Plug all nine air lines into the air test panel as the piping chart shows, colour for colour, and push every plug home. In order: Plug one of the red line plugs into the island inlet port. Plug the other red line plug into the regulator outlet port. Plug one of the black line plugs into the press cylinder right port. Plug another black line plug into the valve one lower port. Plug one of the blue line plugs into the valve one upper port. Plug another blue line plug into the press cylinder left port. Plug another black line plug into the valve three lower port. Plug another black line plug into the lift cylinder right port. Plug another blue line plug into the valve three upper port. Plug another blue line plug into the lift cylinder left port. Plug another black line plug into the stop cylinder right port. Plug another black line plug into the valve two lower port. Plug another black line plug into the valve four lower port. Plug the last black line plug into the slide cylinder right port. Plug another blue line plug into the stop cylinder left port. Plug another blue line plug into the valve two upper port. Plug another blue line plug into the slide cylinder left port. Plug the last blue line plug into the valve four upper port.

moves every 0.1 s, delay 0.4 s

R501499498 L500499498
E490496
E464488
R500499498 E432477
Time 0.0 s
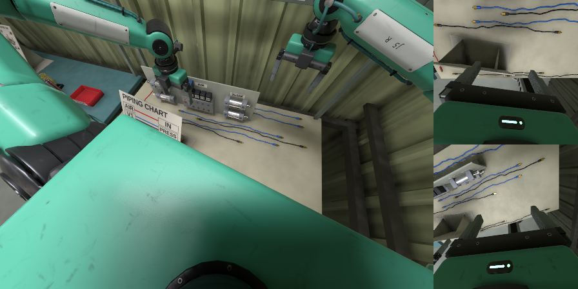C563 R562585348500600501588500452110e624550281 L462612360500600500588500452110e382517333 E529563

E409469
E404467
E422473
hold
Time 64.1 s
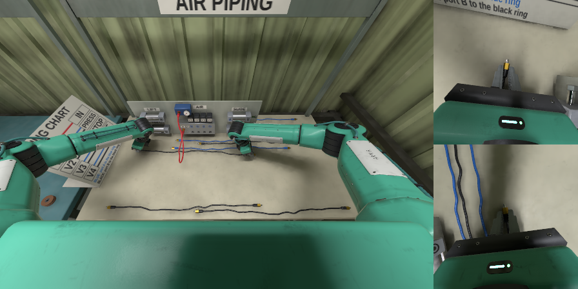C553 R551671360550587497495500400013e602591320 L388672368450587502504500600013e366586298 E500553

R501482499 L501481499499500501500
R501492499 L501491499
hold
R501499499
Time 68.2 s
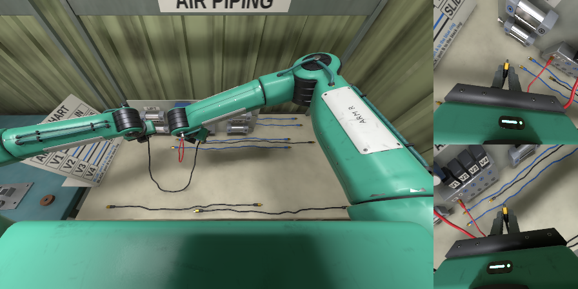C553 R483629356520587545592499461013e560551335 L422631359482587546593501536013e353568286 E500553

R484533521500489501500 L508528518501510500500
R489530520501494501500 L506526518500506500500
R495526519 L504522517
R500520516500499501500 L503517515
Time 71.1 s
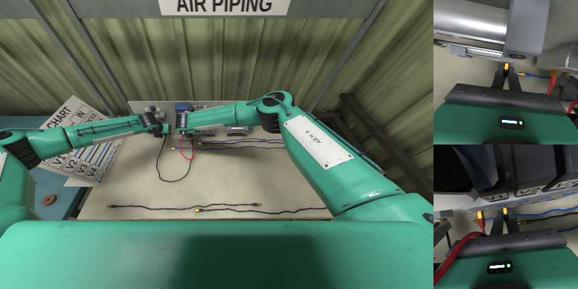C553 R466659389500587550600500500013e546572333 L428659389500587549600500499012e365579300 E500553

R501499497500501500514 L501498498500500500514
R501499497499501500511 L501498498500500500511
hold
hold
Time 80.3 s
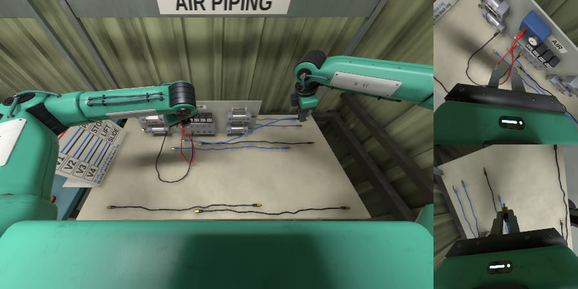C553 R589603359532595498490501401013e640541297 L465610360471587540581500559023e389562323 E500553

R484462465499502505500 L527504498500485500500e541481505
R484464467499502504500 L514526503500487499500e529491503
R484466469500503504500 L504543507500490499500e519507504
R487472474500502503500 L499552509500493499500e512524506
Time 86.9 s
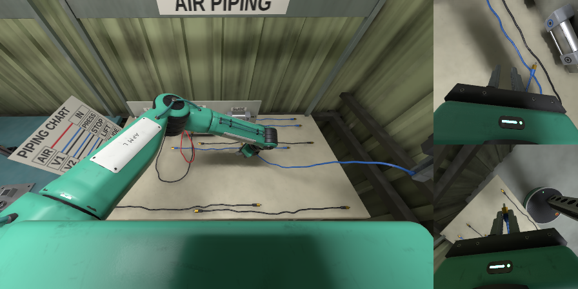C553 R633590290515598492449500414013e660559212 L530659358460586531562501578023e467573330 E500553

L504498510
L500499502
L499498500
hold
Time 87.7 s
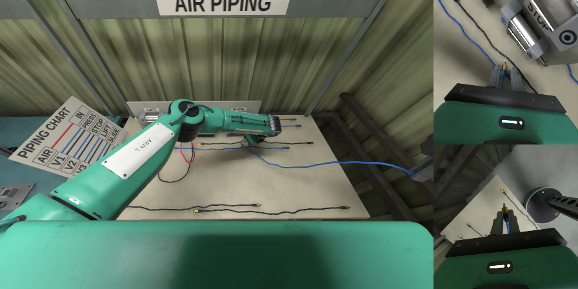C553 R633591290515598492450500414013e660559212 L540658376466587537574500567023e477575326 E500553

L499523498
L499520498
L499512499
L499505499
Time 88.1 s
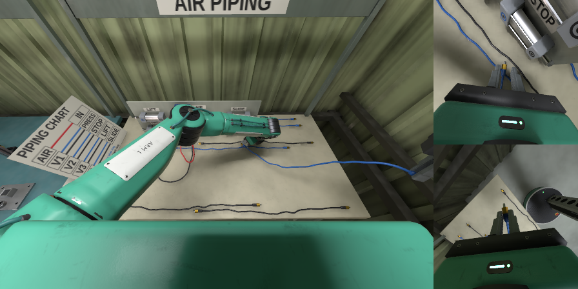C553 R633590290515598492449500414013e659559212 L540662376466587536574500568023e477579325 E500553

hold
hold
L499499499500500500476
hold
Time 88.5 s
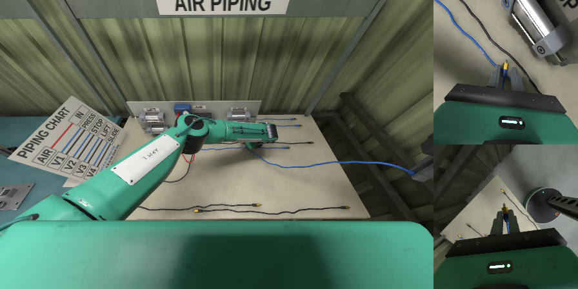C553 R633590290515598492449500414013e659559212 L539670376466587536573500568023e479585322 E500553

hold
hold
L499496498
L499491498
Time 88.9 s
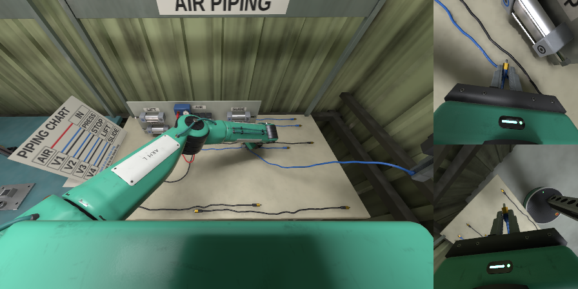C553 R633590290515598492449500414013e659559212 L540670376466587536573500568013e480585322 E500553

L500482495500503500500
L502471490500508500500
L503465486500512500500e484473513
L504466484500513500500e486473511
L503475487500510500500e492482507
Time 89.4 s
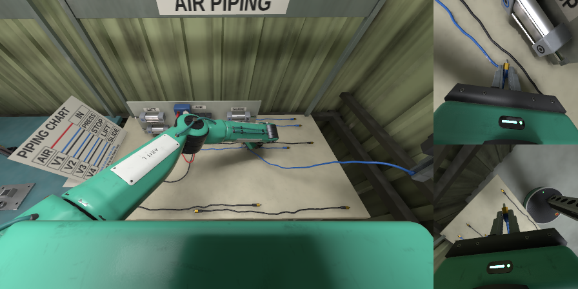C553 R633590290515598492449500414013e659559212 L540669376466587536573500568012e479584323 E500553

L502487493500505500500
L500495498
hold
L499499499
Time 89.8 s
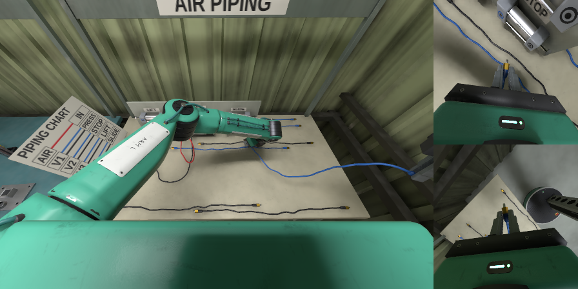C553 R633591290515598492449500414013e660559212 L541656371472586542583500556012e472574328 E500553

hold
hold
hold
hold
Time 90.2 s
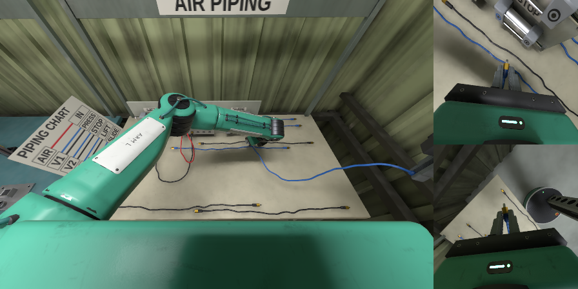C553 R633590291515598492449500414013e659559212 L542653370474586543585500552012e471572329 E500553

hold
hold
R491501502500497500500 L494493498500501500500
R482503507501494500500 L487485497500502500500
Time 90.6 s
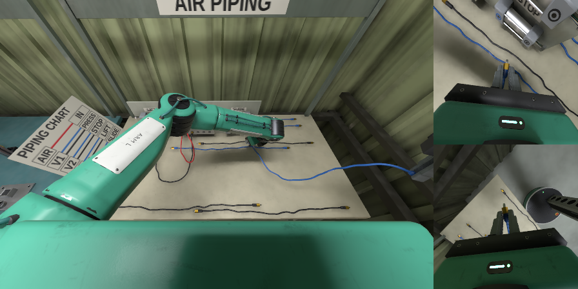C553 R633590290515598492450500414013e659559212 L542653370474586543585500552012e471572329 E500553

R470507513502490499500e505492523 L478475496500503500500
R459510518503486498500 L470468494499504500500
R452511522504483498500 L464464494499504500500
R449512523504482498500 L460466493500504500500e458472509
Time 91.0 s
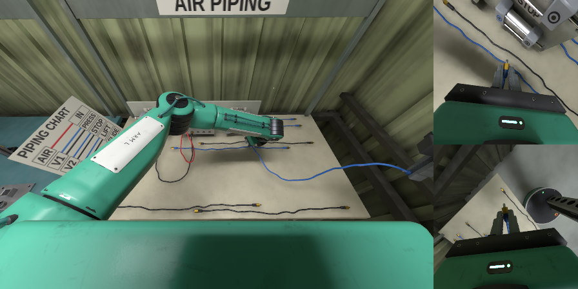C553 R631591292515598492452500412013e659559213 L541651369474586543586500551012e470571330 E500553

R449513523504482499500 L456471493500505500500e455473506
R450513523504482499500 L454477493499505500500e453480503
R449512523504482499500 L450481493499504500500e451483500
R449512523504482498500 L448485493500504501500e450485497
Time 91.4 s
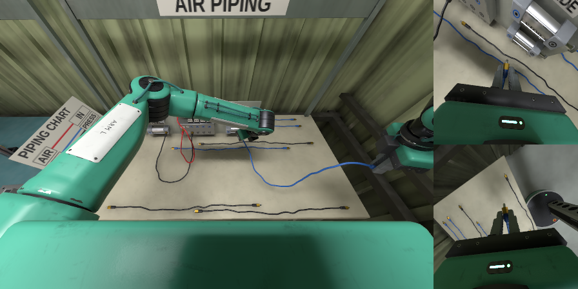C553 R614596300519598500472506404013e662556227 L528639367477587544589500546012e455562334 E500553

R449512522504482498500 L448486493500505501500e448484493
R449512523505482499500 L448486493500505500500e449487490
R449513523504482499500 L448486492499505500500e445486486
R449512522504482498500 L448486492499504500500e447487483
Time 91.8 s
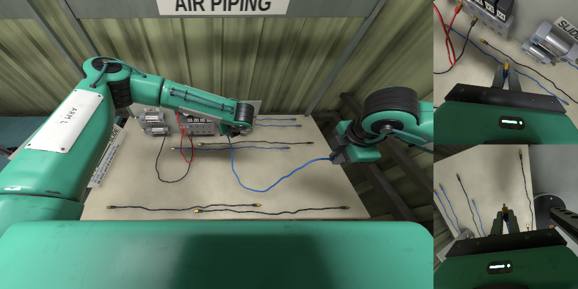C553 R590603312521597512502512401013e659556261 L506628364481586546592500538012e428550335 E500553

R449512522504482498500 L448487492500504500500e447489479
R448512523504482499500 L448485493500505500500e448491475
R448513523504482499500 L448486493500505501500e447490471
R448513523505482498500 L449486493500505500500e449492467
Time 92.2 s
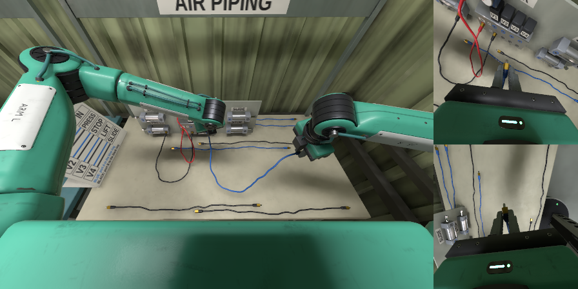C553 R571607321519596522526516405013e651557281 L487623362484587547595500532012e411544331 E500553

R449512523505482498500 L449486493500504500500e450495463
R449512522504482499500 L449486492500504500500e451497459
R449512523504482499500 L449486493500505500500e454500455
R449512523504482498500 L451488494500505500500e459502454
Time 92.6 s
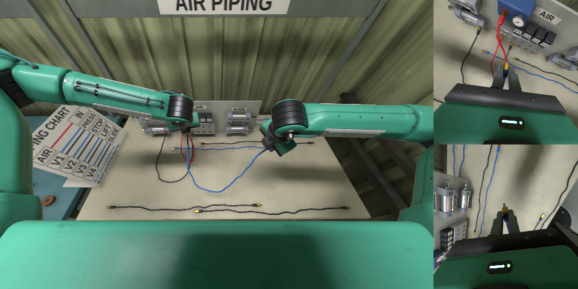C553 R549613332515594532551520416013e636561303 L465617359488587549597500525012e388540321 E500553

R449513523504481498500 L454496497500505501500
R450513523504481499500 L459506501500505501500
R451513523504482499500 L465521507500504500500
R451513523504482499500 L470532511500504500500
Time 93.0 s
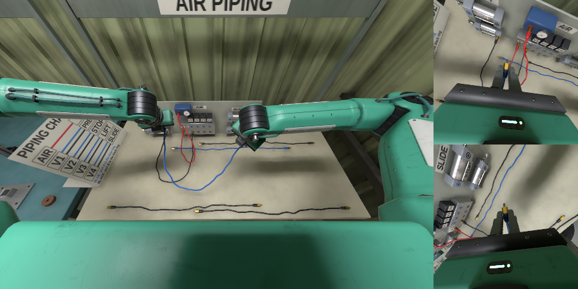C553 R527619342508591540572523434013e618564318 L443612357491587549598500518012e366538303 E500553

R451514524505482499500 L472539514500505500500e492514490
R451515524505482499500 L473541514500505500500
R451516523504482498500 L474541514501505500500
R452516522504482498500 L474541513501504500500
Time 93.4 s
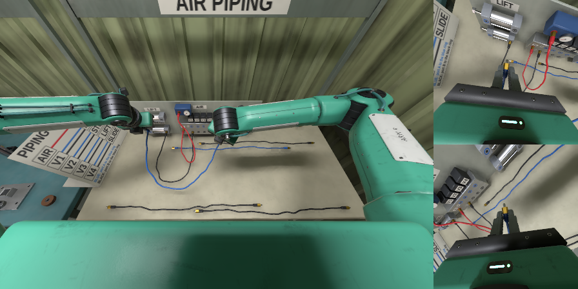C553 R505625352499589546587523457013e600566328 L426617359495587549599500511012e353543286 E500553

R455516522503485499500e480505503 L475539514500503500500e499520500
R458517523503488500500 L478538515500503500500
R468518523502493500500 L484534515
R479520521501497500500 L490528516
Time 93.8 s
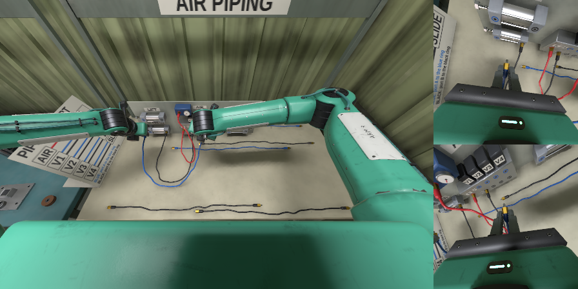C553 R480633363488586550597521487013e579570333 L412638366499587550600500503012e350552282 E500553

R492519519 L496522516
R500516516 L501516514
R503511512 L502510509
R502506506 L501505504
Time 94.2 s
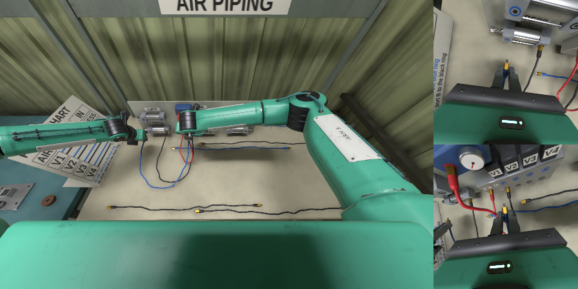C553 R466641372482585550598521499013e568573333 L405652372500587550600500500012e351557284 E500553

R501502501
L501499499
hold
hold
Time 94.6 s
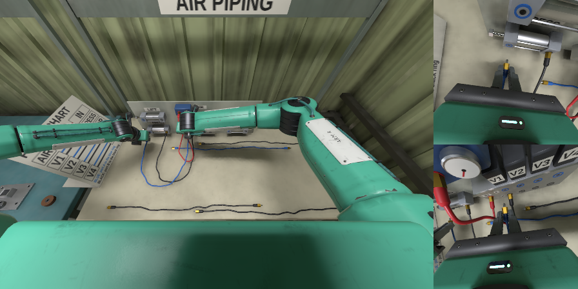C553 R464648378482585550598521499013e563577332 L404659378500587550600500500012e354561289 E500553

hold
hold
R502499499
R503499499 L502498499
R503499499
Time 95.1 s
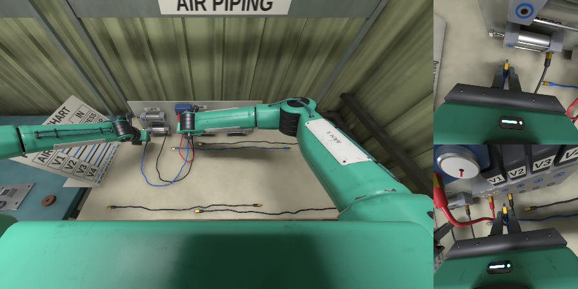C553 R465648378482585550598521499013e563577332 L404660378500587550600500500012e355561290 E500553

hold
hold
R502498503 L501498503
R503498507 L501497508501500500500
R504498512 L500496513
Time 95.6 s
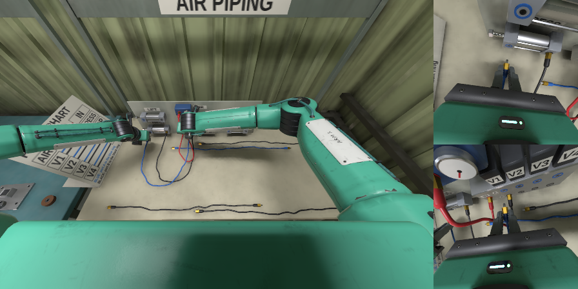C553 R465648379482585550598521499013e564577333 L404659378500587550600500500012e355561290 E500553

R505498515 L500497515e508498512
R504498515 L500497515e509498513
R502498513 L501497513e509498513
R501498511 L501498511
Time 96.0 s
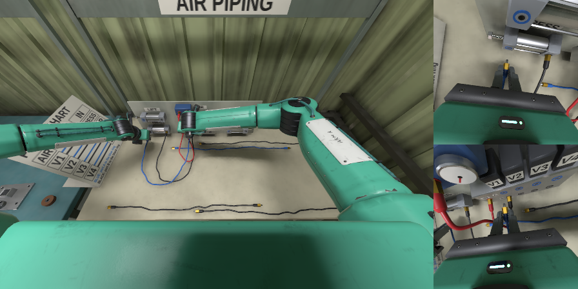C553 R466648380482585550598521499013e564577333 L404659380500586550600500500012e355561291 E500553

R501499512 L501499511
R501499512 L501499511
hold
L501499506
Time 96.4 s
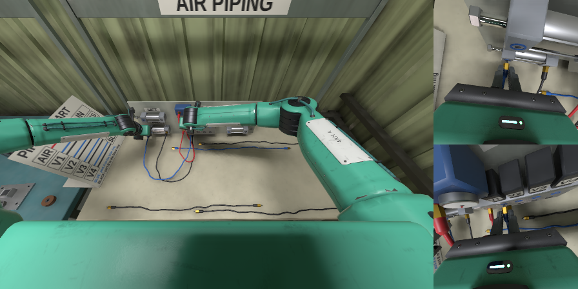C553 R467647386482585549598521499013e563577333 L404658386500586550600500500012e358560295 E500553

R501499508
hold
hold
R502499502 L501498501
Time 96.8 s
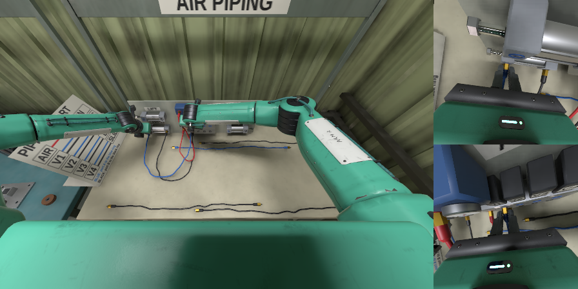C553 R466647389482586548598520499013e562576334 L404658390500587549600500500012e360560298 E500553

R502499498 L501498497
R502499497 L501498496
R502499497
hold
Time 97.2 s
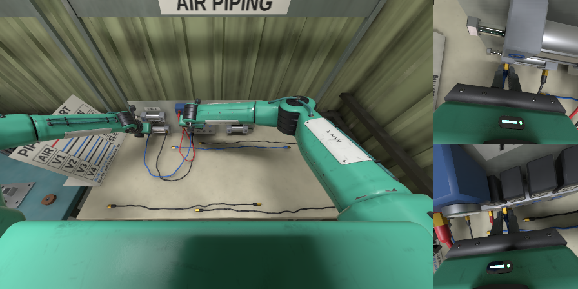C553 R466647389482586548598520499013e562577334 L404658390500587549600500500012e360560299 E500553

hold
R502499498500500500514 L501498497500500500514
R502499497500500500511 L501498497500500500511
hold
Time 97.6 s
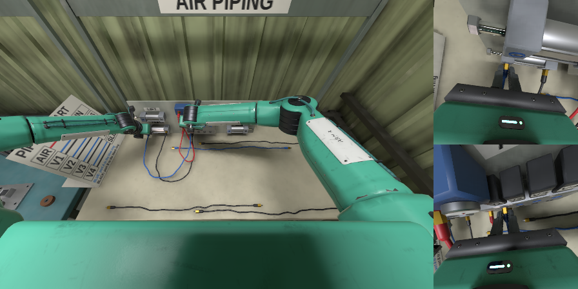C553 R467647387482585550598521500013e563576332 L404658387500586551600500500012e359560295 E500553

hold
R501496498 L501496498
R502492495 L501491495
R505485487500501500500 L501482489
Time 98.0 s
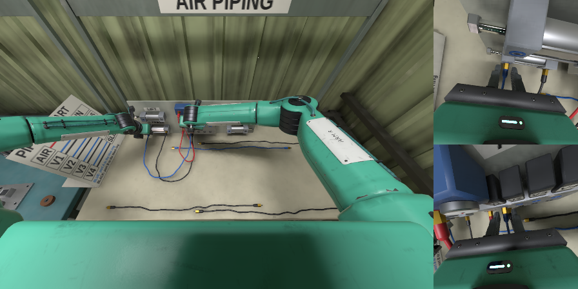C553 R467647387482585550598521500024e563576332 L404658387500586551600500500025e358560295 E500553

R508479476 L502471481
R513478469500503500500e507494502 L504461476501497500500e488485481
R519483465500506499500e516492500 L505455473501492500500e488484480
R530491472499508499500 L507454472500488499500e490488481
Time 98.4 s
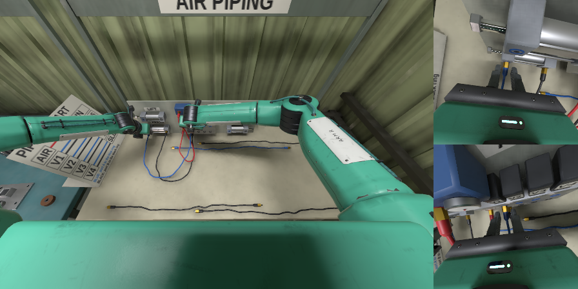C553 R467645386482585550598521500024e564575333 L404656386500586551600500500023e358559294 E500553

R542498484498511498500 L509455471500485499500e492489484
R552503494498514498500 L514458469500483499500e496490491
R557504501498515498500 L521461467500482499500e501489500
R560506503498514498500 L526466464500481500500e505489509
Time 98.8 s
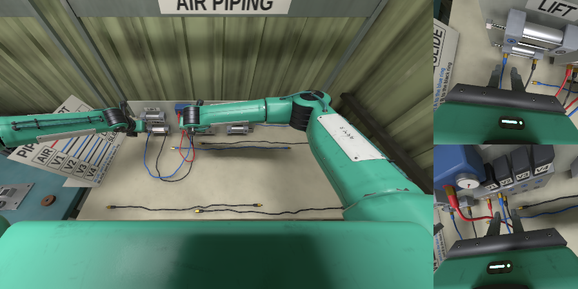C553 R472638374485585551598520495024e571572333 L405641378498586552600500505023e352554285 E500553

R559505504499514498500 L530468464500482500500e509489516
R559504504499514498500 L532469465501482499500e512487521
R559506503498514498500 L532472465501482499500e518485527
R559505503498514498500 L534479472500481499500
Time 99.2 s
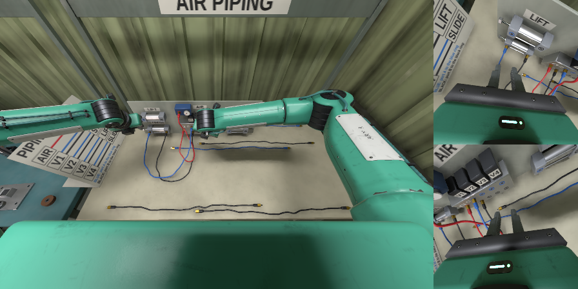C553 R492638371496586550595518476024e585571332 L411623364487586550596497529023e349549280 E500553

R559505503499514498500 L538489483500481499500
R559505504499514498500 L542502496500482499500
R559505504498514498500 L546514508500482499500e554502557
R559505503498514498500 L547521514500482499500e558507554
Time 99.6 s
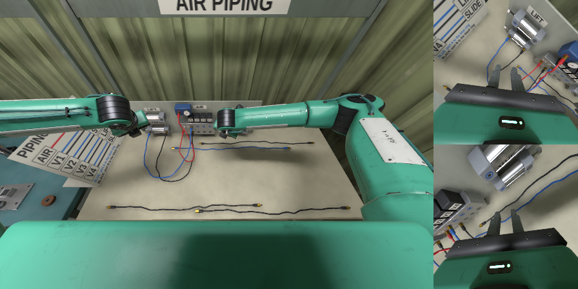C553 R517641373509587548589515457024e601570327 L423610350475585547585495553023e354544287 E500553

R558505502499514498500 L547521515501482499500
R557504502499514498500 L547521515501482499500
R557504502499514498500 L547522515501483499500
R558505502499514498500 L548522516501483499500e558520529
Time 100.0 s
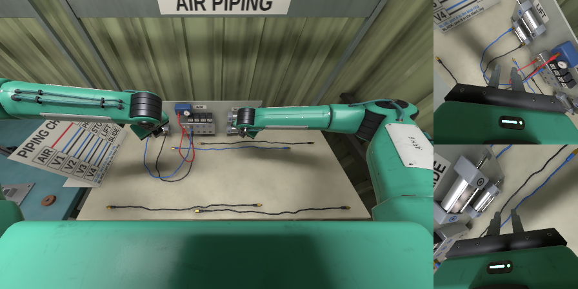C553 R542643375521588543578512439024e615570319 L440611347465585539567494574023e371542309 E500553

R557505502498514498500 L547521516501483498500e557519523
R556504503498514498500 L546522516501483498500e554523517
R556504502499514498500e508503493 L546523516501483498500e555525514
R557504502499514498500 L540524517502486499500e549523509
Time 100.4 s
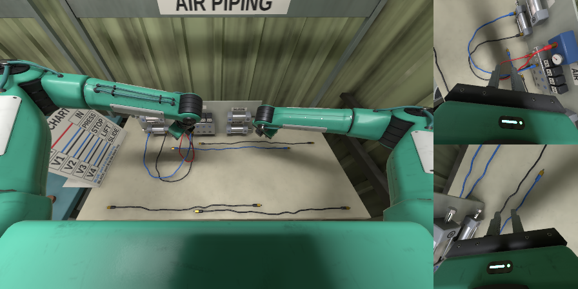C553 R567646376531588536564509423024e627569310 L461621354457585529544493589023e396549326 E500553

R557502502499513499500 L529526518502491499500
R557503501499514498500 L511532519501495499500
R555503502499514498500 L492536522
R554504502499513498500 L479539523e499519498
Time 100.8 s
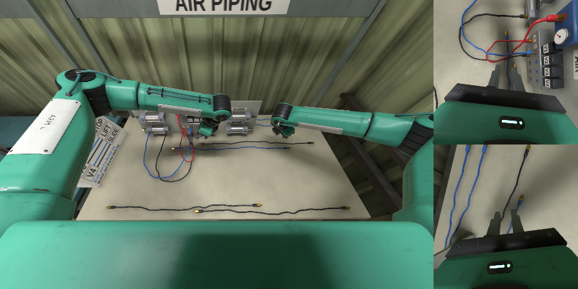C553 R592648377540588526546505412024e635568303 L481630361452586517519491598023e419558334 E500553

R553505502499513498500 L473539522
R548508502499511498500 L476531518501500499500
R538512501499508499500 L483522512
R524514500500504499500 L490511507
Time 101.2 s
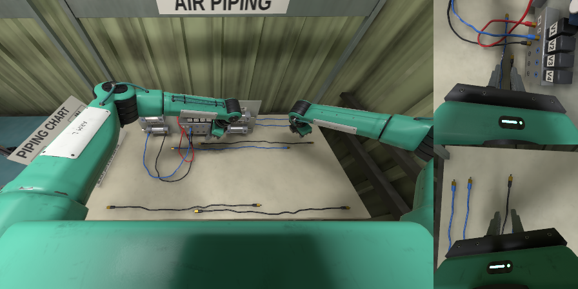C553 R620651379546588514525502403024e640568296 L486646371451586513509490599023e430569335 E500553

R511512500
R502507499
R499502499500500500500
L499499499
